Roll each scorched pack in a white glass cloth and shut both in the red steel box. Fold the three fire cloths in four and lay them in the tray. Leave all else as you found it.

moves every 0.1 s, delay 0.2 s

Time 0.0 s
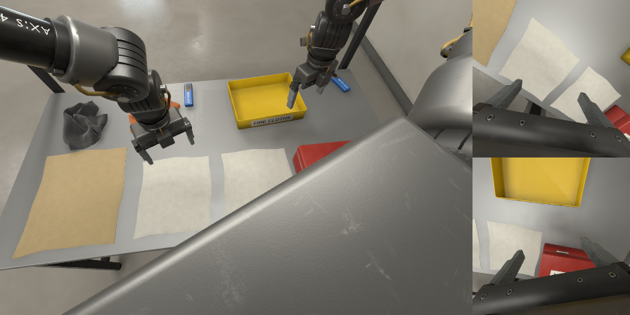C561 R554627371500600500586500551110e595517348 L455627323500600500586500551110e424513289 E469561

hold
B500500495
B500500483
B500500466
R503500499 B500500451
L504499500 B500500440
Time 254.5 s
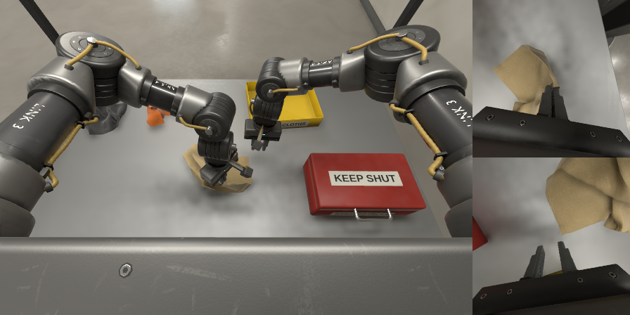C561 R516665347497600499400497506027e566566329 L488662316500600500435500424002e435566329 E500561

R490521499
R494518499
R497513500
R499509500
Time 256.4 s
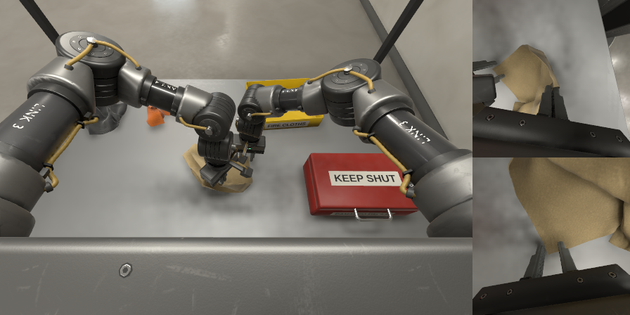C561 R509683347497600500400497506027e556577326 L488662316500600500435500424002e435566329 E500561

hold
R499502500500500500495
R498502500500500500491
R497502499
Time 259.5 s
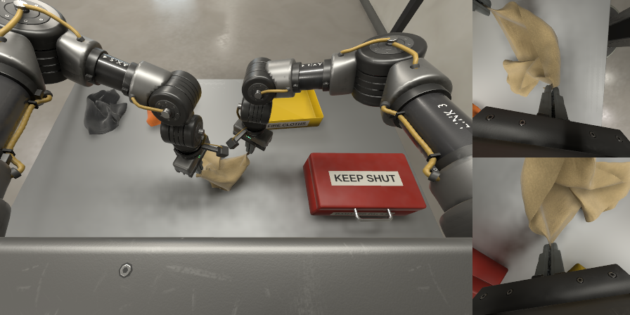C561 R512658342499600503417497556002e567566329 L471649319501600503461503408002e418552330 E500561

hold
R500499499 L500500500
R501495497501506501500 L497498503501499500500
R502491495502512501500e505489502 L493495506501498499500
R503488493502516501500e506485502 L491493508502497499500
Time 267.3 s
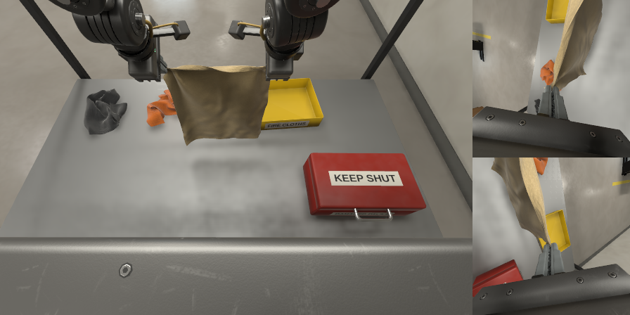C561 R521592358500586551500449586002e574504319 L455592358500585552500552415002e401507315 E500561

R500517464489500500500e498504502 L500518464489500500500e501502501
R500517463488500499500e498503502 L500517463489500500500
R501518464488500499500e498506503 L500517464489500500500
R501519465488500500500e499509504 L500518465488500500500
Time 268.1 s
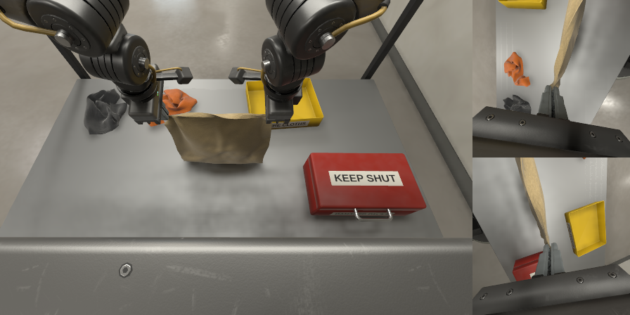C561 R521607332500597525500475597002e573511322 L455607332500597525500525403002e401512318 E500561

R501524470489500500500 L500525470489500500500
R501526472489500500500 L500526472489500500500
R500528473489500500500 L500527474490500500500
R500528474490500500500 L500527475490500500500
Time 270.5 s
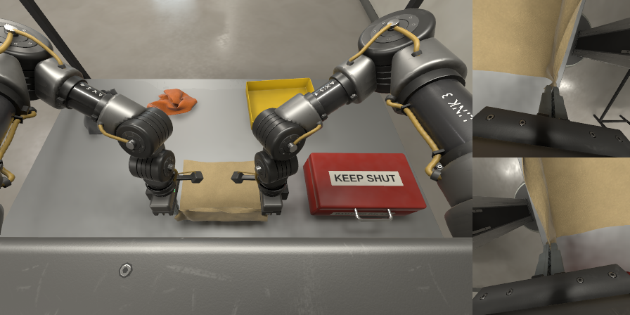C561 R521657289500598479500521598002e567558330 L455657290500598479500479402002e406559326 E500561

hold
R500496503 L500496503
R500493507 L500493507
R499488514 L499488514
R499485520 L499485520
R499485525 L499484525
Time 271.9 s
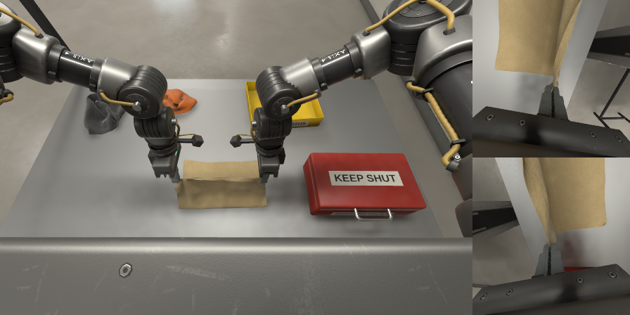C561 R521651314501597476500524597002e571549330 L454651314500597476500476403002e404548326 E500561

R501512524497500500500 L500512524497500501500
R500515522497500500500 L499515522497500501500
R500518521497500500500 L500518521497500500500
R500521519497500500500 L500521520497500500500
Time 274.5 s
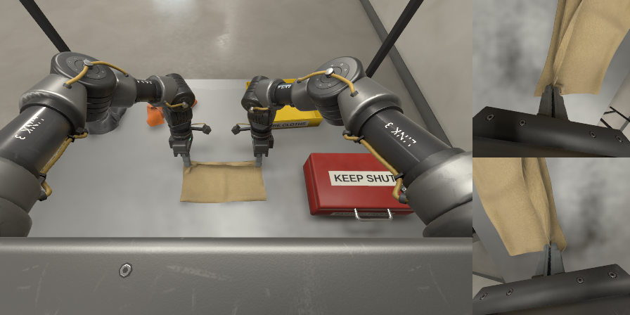C561 R520680339500593462500538593002e550576325 L454680339500593463500463407002e426574327 E500561

hold
L500499500500500500497
L500499500
hold
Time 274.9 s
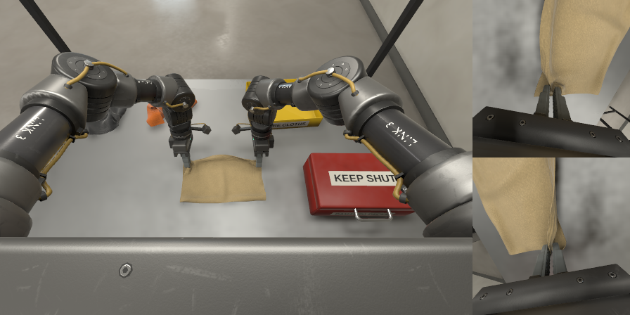C561 R521680339500593463500537593008e550576325 L454680339500593463500463407009e426574327 E500561

L501500500500500500506
hold
L500500500
hold
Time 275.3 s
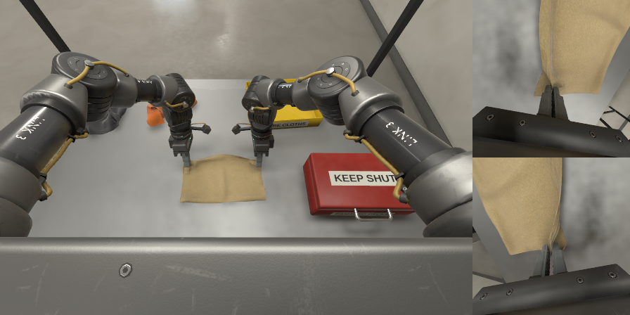C561 R521680339500593462500538593008e550576325 L454680339500593463500463407003e426574327 E500561

hold
R500500500500500500507 L500500500500500500508
L500499500
R500499501500500500513 L500499500500500500508
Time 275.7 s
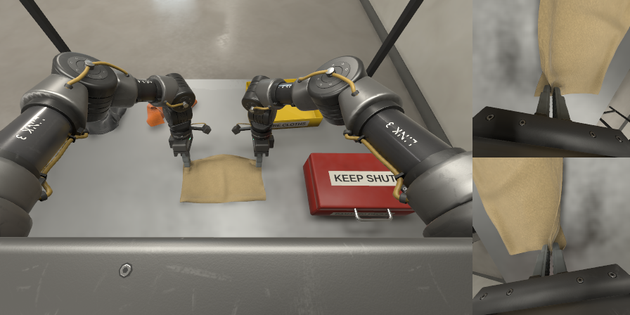C561 R521680339500593463500537593008e550576325 L454680339500593463500463407013e426574327 E500561

L500498501
R500498502500500500506 L500498502500500500505
R500497504501500500500 L500497504501500500500
R500495506502500500500 L500495506502500500500
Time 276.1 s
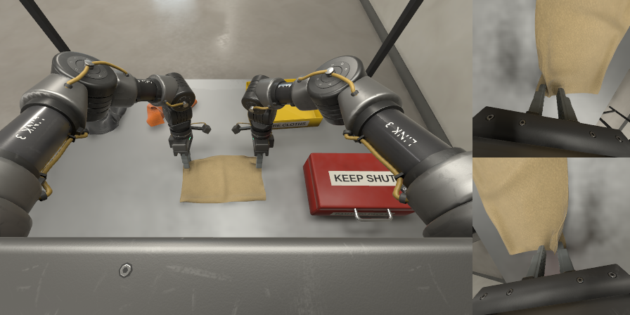C561 R521679339500593462500538593028e550575325 L454679340500593463500463407028e426574327 E500561

R500490509504500500500 L500491509504500500500
R500485510506500500500 L500486511506500500500
R500481509509500500500 L500481508509500501500
R499478505510500500500 L501477504510500501500
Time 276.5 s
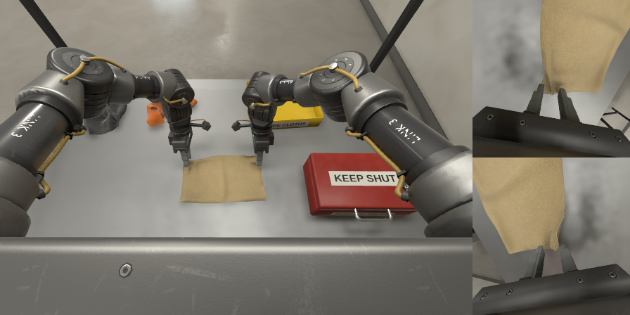C561 R521676342500594467500533594028e552572327 L454676343500594467500467406028e424571328 E500561

R498474502511500500500 L503473501511500500500
R497472499511500500500 L504472499511500499500
R497476497508500500500 L503476498509500499500
R498483497505500500500 L502483497505500500500
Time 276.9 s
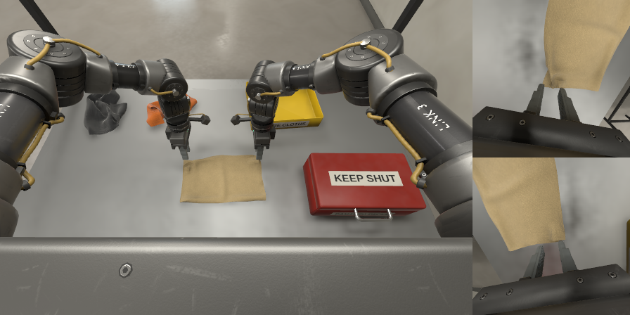C561 R520666344500598481500519598028e562563329 L455666344500598481500481402028e414563328 E500561

R499491499503500500500 L501492498502500500500
hold
R500500500
L500500500
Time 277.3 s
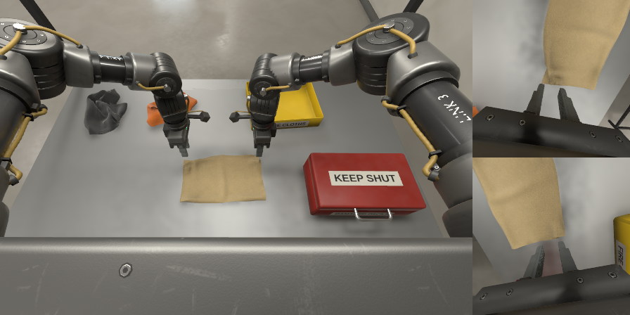C561 R519662343500599487500513599028e565559330 L456662343500599486500486401028e411559328 E500561

hold
R499501497 L501500497501500500500
R497502492501500500500 L503502492
R493505484502500500500 L506505484503500500500e499501500
R489508474504500500500 L510508475504500500500
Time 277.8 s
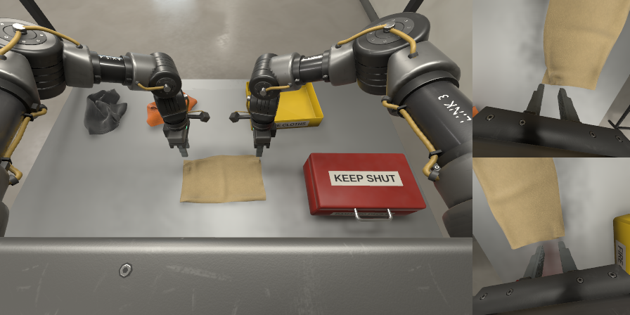C561 R519662342500599487500513599028e565560330 L456662343500599487500487401028e411560327 E500561

R487511469505500500500e496508499 L513511469506500500500
R487512468506500500500e493509499 L514513468506500500500
R488514471507500500500 L513514472506500500500
R489516475506500501500 L511515476506500500500
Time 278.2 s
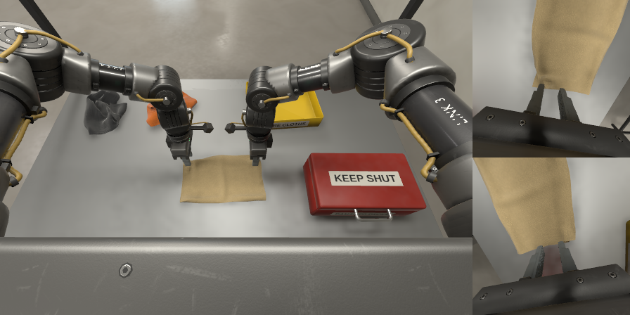C561 R515665333501600492500508600028e564563329 L460665333500600493500493400028e410563327 E500561

R491518479504500501500 L510517479505500500500
R492520482502500500500 L509520481
R493521484 L507522485
R494520488 L505521488
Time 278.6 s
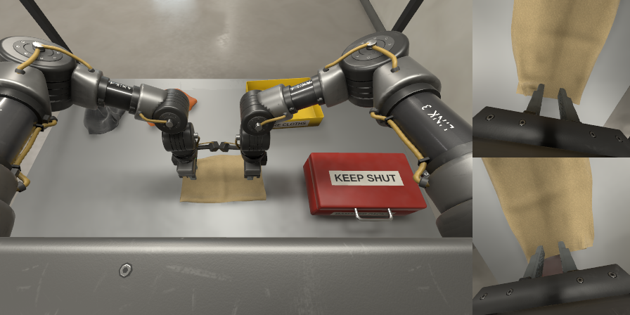C561 R511670324500600499500501600028e562567329 L464670324500600500500500400028e413567327 E500561

R497518493 L503518492
R499514496 L502514496
R500510499 L501510498
R500508499 L501508500
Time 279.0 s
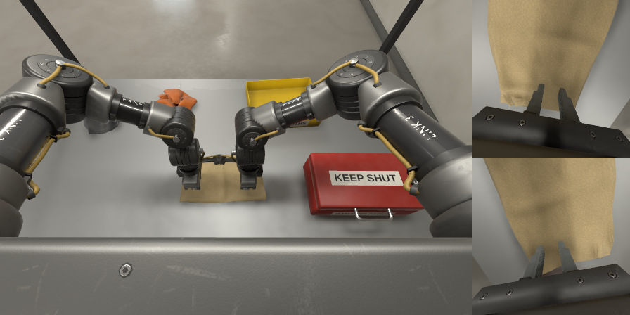C561 R509679319501600500500500600028e558575326 L466679319500600500500500400028e416576325 E500561

R500506498 L500506498
R500502496 L499503496
R500501493 L499501492
R500501490 L499501490
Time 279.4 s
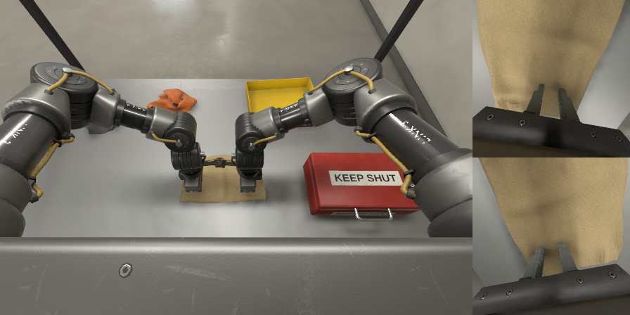C561 R509682319500600500500500600028e558577326 L466682319500600500500500400028e416578325 E500561

R500501489 L500501489
R500501489e497500499 L500501490e502500500
R500501490 L500501490
R500501490 L499501490
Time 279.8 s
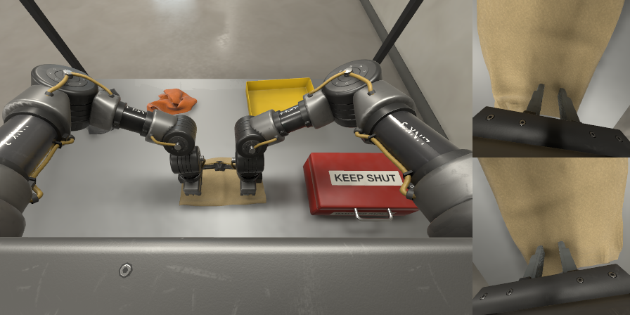C561 R509682315500600500500500600028e557577326 L466682315500600501500501400028e416578324 E500561

R500501491 L499501491
R500501493 L499501493
L500501496
hold
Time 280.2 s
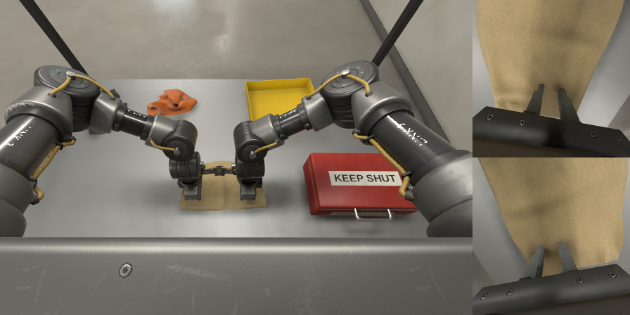C561 R509682312500600500500500600028e557578325 L466682312500600501500501400028e416579324 E500561

hold
hold
R501501499500500500496 L500501499500500500497
R501501498500500500492 L500501498500500500493
hold
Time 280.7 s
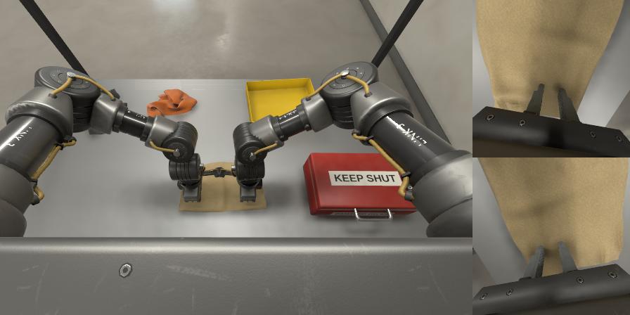C561 R509682311500600500500500600028e557578325 L466682311500600501500501400028e416579324 E500561

R500501498500500500490 L500501498500500500496
R500501498 L500502498
R500502498500500500490 L500502498500500500496
R501502498 L500502497
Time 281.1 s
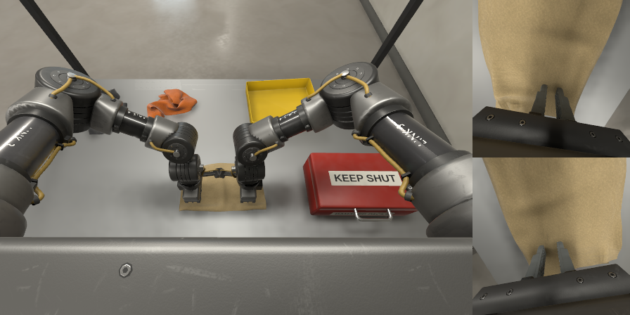C561 R509682310500600500500500600019e557578325 L466682311500600501500501400018e416579324 E500561

R501502498500500500493 L499502497500500500493
R501502497500500500493 L499502496499500500493
R500502497 L499502497
R500502497500500500495 L500502497500500500495
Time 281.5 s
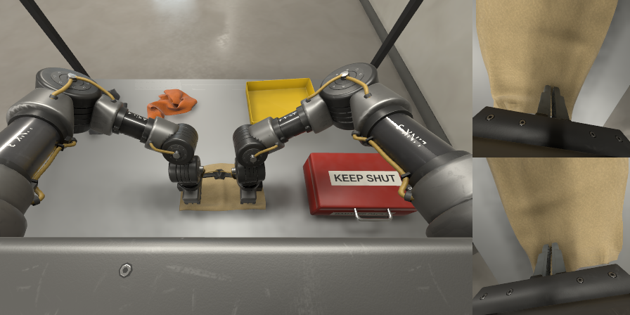C561 R509682310500600500500500600005e557579325 L466682310500600501500501400005e416580324 E500561

hold
hold
hold
hold
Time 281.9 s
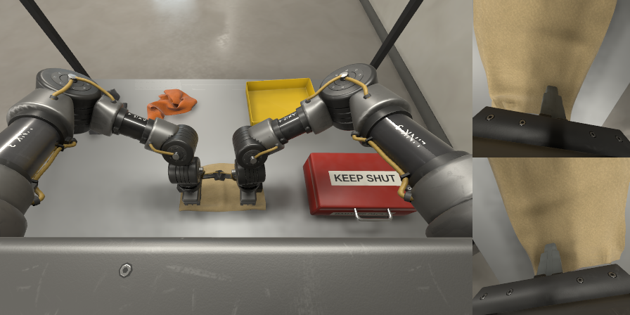C561 R509682309500600500500500600000e557579325 L466682309500600501500501400000e416580324 E500561

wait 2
R501499500499500500510 L500499500499500500510
R502496501 L499497500
R504492502500500500500 L499493501
R508490503500500500529 L497490502500500500530
R515492503 L490491504
R521495504500500500524 L482495505500500500540
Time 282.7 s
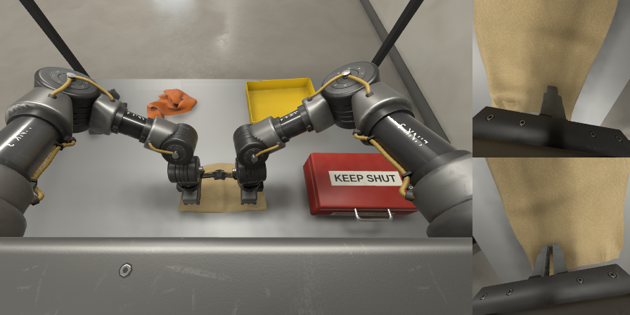C561 R510680309500600500500500600016e559577326 L466680309500600500500500400000e415578324 E500561

R523498505 L478498505
R521500505 L479500504
R514505503 L485505502
R507510500e502504499 L493510500e497503498
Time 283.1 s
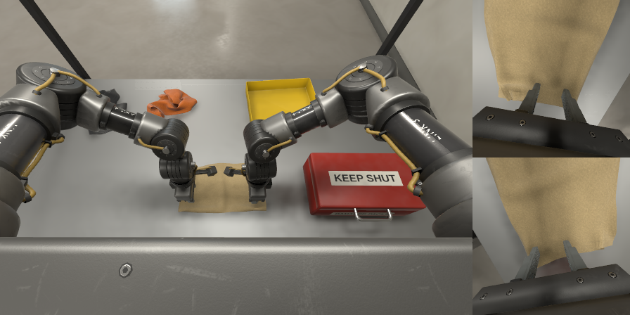C561 R517678311500600500500500600048e567575326 L459679311500600500500500400047e407576323 E500561

R502511499 L498511499e502505499
R500508500 L500508500
R500505500 L500505500
R500503500 L500503500
